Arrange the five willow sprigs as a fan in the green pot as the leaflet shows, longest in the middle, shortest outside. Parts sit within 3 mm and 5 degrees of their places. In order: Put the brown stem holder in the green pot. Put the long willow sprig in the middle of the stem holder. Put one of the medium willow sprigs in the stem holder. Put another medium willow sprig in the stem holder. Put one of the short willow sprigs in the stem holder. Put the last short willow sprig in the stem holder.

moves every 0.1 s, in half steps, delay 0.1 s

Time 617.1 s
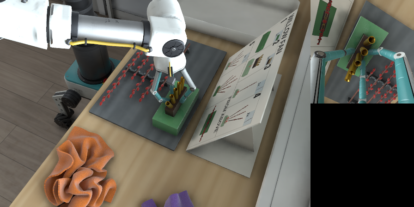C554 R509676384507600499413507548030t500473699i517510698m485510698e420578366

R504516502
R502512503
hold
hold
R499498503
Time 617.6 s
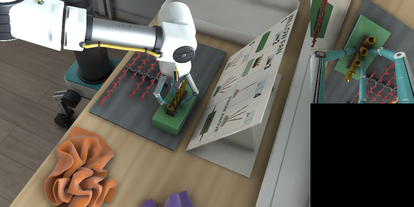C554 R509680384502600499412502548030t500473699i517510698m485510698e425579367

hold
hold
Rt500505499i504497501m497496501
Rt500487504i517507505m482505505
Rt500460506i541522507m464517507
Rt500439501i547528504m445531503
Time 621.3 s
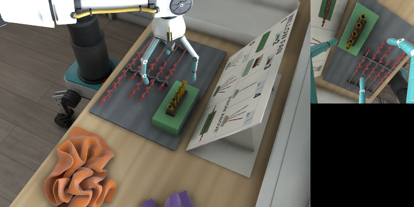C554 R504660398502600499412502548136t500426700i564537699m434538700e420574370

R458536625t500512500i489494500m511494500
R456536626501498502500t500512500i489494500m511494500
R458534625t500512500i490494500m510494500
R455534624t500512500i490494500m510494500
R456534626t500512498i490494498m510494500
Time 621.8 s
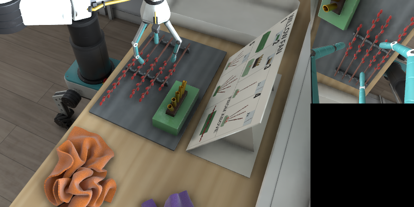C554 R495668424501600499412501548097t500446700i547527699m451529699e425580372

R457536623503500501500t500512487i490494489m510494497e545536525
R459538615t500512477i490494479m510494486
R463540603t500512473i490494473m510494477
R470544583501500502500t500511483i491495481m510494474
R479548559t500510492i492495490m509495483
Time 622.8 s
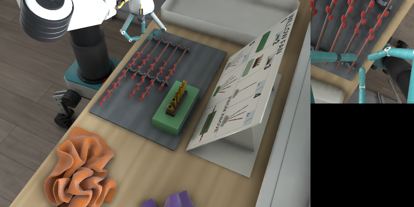C554 R484686456500600500412500548027t500481667i517510667m482510667e438595382

R499504503t500507496i493496496m507496496
Rt500500501i500500501m501499500
Rt500498502
hold
hold
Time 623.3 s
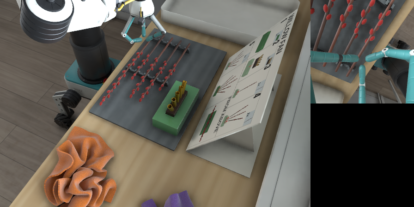C554 R484688456500600500412500548020t500484667i514508667m486508667e438596382

R498502501
R499510498
R499522498500498500500
R501530497
R499534498
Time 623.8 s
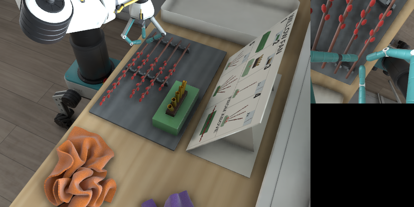C554 R484690455500600500412500547021t500483667i515508668m485508667e438596382

R499532498
R498522501
R499514503
hold
hold
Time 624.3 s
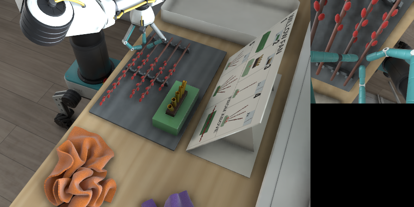C554 R484695455500600501412500547021t500483667i515508668m485508667e437599383

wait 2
R499498503t500505500i495497500m504498501
R500498504
Rt500505500i495497500m504498500
Rt500502500i495497500m505497500
Rt500499500i495497500
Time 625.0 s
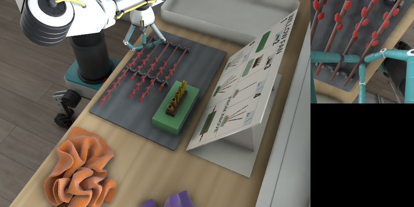C554 R484696455500600501412500547011t500488668i510506668m489506668e437599384

Rt500499500i495497500m504497500
Ri495497500m505497500
Rm505497500
Rt500504498i497498497m503498497
Rt500507496i494496494m506497494
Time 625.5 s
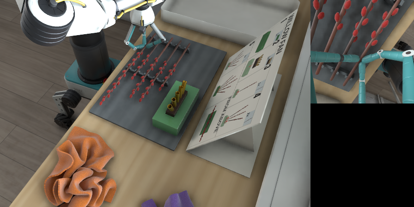C554 R484696455500600501412500547005t500486668i505503669m494503669e437599384

Rt500508495i491495493m508496493
R499494503
R499486503498500501500t500507497
R499476503494500501500
R500464504490500503500
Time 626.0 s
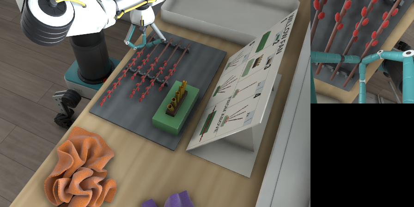C554 R484695455500600500412500547002t500489666i504503667m495503667e437599384

R501456506487500505500e535480507
R500458504488500507500
R500466504490500506500
Rt500503499i494495495m505496496
R499488503495500503500t500501500i496496497m504497497
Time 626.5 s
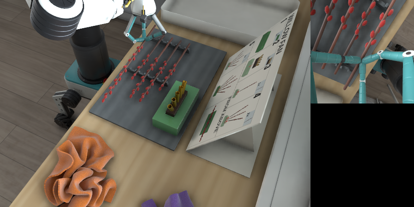C554 R484687455496600493412500547001t500491665i504504668m495504667e444596386

hold
hold
hold
R500494493499496498500
R504486479500492496500
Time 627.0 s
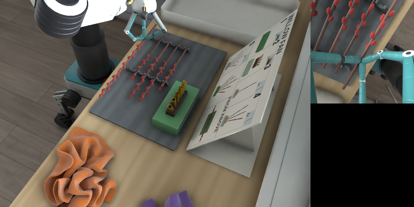C554 R484686455495599491412500547002t500490665i504503668m495504667e445595386

R511474452498484492500
R517462430497476488500
R523450405494466482500
R525440392492462479500
R525436385491458477500
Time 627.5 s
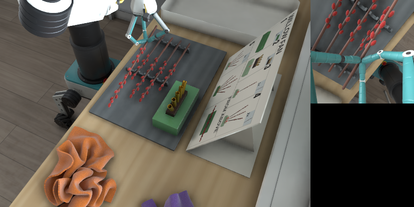C554 R487681445503599490407506535002t500490665i504503668m495504667e438589380

R525436385492458475500
R524440388491458473500
R525442390490460471500
R523444398490462471500
R522446403491462468500
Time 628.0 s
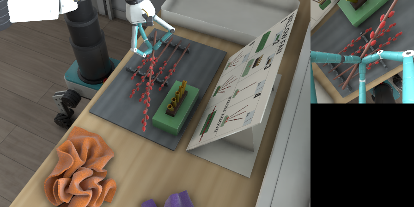C554 R494669420524596488403525505002t500490665i504503668m495504667e416576369

R520450412490464467500
R518454417489464465500
R516458425486466464500
R515462431486466464500
R513466436485468463500
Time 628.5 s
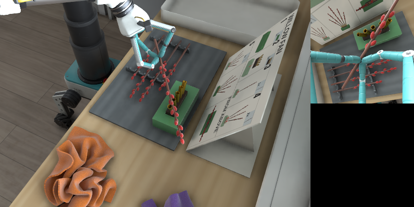C554 R501659401548587491414546478002t500490665i504503668m495504667e392567367

R512470442483468464500
R512474449482468462500
R511476456480468463500
R508480463480470463500
R508480467480472463500
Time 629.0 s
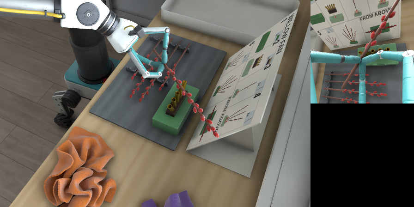C554 R505652389570571496436561454002t500490665i504503668m495503667e376563370

R506486478485480471500
R503490489491486480500
R501494497493492488500
R500496500495494491500
R501498502496494493500
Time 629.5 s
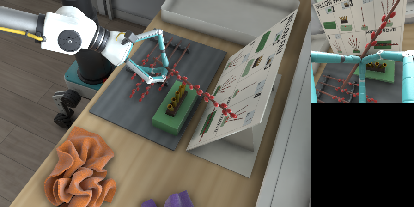C554 R507648384583556501455566440002t500490665i504503668m495503667e371562371

R501498502496494493500
R502498503496496493500
R502498503495496491500
R502498503495496491500
R502498503495496491500
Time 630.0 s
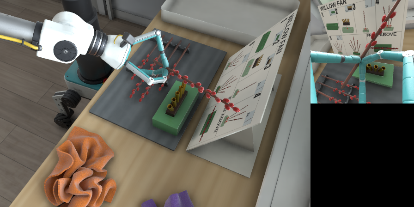C554 R508647383585552502461566436002t500490665i504503668m495503667e371562371

R502498503494492490500
R502498503490488487500
R503498501488486484500
R502496496486484480500
R503494494483480475500e510506497
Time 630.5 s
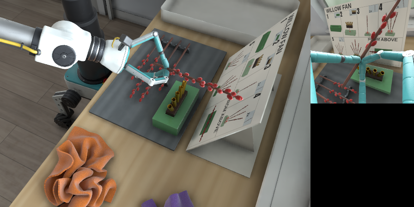C554 R508647382589545505471566430002t500490665i504503668m495503667e371562371

R503496494478478471500e518510494
R505496492475476466500e529512490
R506496494474474464500e541510487
R507496496472474465500e552510486
R507494496472474465500
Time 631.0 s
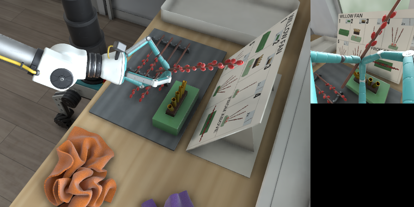C554 R510645381595527514496558419002t500490665i504503668m495503667e375564370

R506496499472474468500
R504496500472474468500
R504498502472474468500
R505498501472474468500
R506498503470474469500
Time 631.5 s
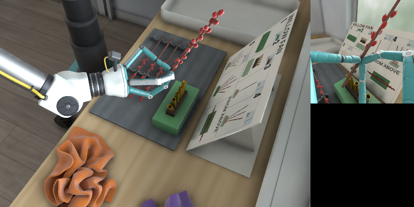C554 R511644381595509529524538411002t500490666i504503668m495503667e386567368

R508500505470474469500
R509498507470474469500
R510500508472476472500
R513502511477480477500
R517502513483486482500
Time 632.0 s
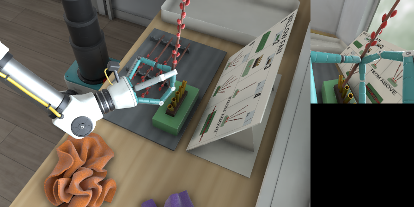C554 R513643383588496548548509413002t500490666i504503668m495503667e400574368

R517502513489492490500
R514502512
hold
hold
hold
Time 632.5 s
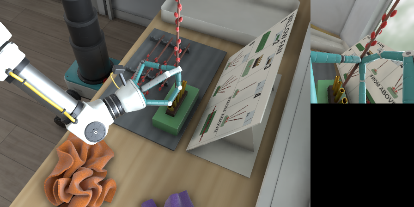C554 R516644385585493553553501415002t500490666i504503668m495503667e404576368

R499496503498500501500
R498498501496500500500
R500502500492500502500
R501508502
R502510503
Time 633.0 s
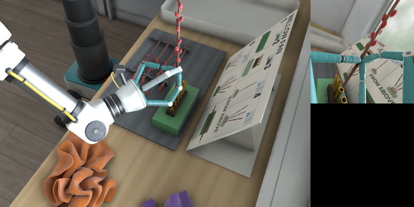C554 R516645385585495553553499415002t500490666i504503668m495503667e404575368

R503514505
R505512504
R505512504
R505512504
R503514505
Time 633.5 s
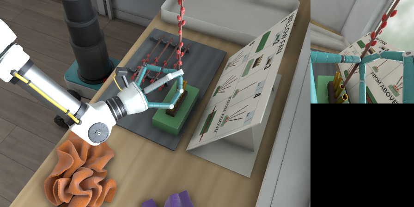C554 R517648385585496553553498415002t500490666i504503668m495503667e406577368

R500516504
R497520502
R497524502e523520507
R497526502
R499526503
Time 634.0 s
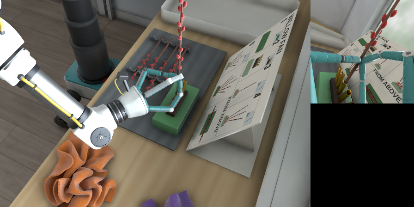C554 R517653385585496553553498415002t500490666i504503668m495503667e410581370

R499520503
R499514503
hold
hold
R498498504
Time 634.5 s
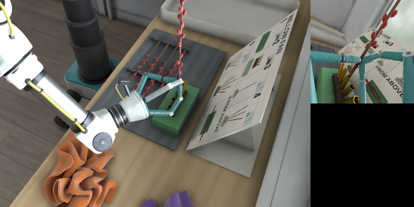C554 R517657385585496553553498415002t500490666i504503668m495503667e412583370

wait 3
Ri497498498m503498498
R497498502t500501500i499499499m501499499
Rt500499500i501500500m499500500
Rt500498500i501501500m499501500
R498496501t500497500i502501500m498501500
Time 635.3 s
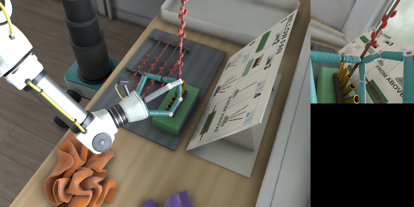C554 R517657385585496553553498415004t500489666i505504668m494504668e412583370

Rt500497500m498501500
Rt500495501i506503500m494503500
Rt500495501i509505499m493504500
Rt500497501i507504499
Rt500500501
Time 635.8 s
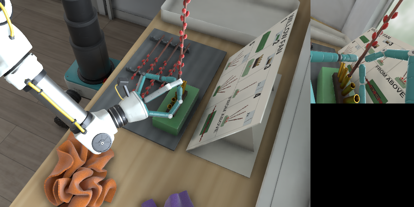C554 R517657385585496553553498415020t500482667i513508668m487508668e412583370

R497496502i501500500
R490496499
R480498493500502500500
R470498488501504502500
R462496487505512501500
R461494493509520504500
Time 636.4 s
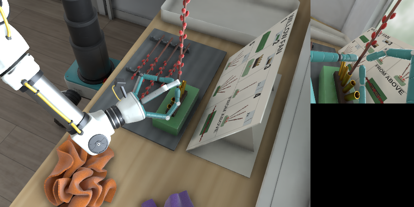C554 R514657383585496552552499415022t500483667i515509667m485509668e410583370

R464494502514530504500
R472494512519538505500m498499500
R481492518522542506500m499500500
R483492522524542505500
R484492524525542506500
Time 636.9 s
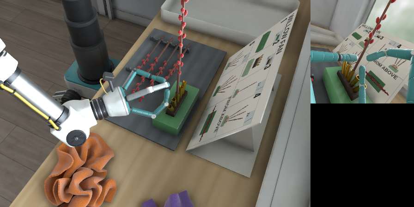C554 R509656382594495533533509406022t500483667i515509667m485509668e398581369

R485494525526542505500
R487494526529540506500
R487496526529540506500
R488496528531538505500
R491496531532538507500
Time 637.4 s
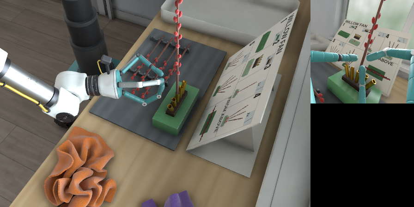C554 R506655385600497500501531405022t500483667i515509667m485509668e388582370

R492498533534536506500e500516504
R494500534535536507500
R494502536536534509500
R495504538537532511500
R496506540538530513500
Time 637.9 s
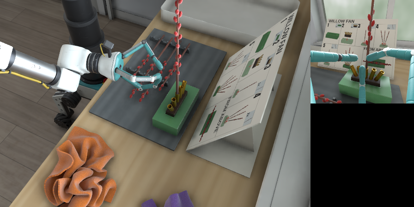C554 R505656389597504476478550417022t500483667i515509667m485509668e388585371

R497506541538530513500
R500508544539528514500
R501510546538528517500
R501510546539526519500
R502512547539526519500
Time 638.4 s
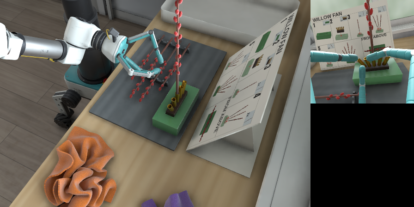C554 R504659396589523460456567440022t500483667i515509667m485509668e391590372

R504512546539526519500
R506516550538524522500e535518505
R506516550539522523500e539512503
R507516552538522524500
R507518552539522526500
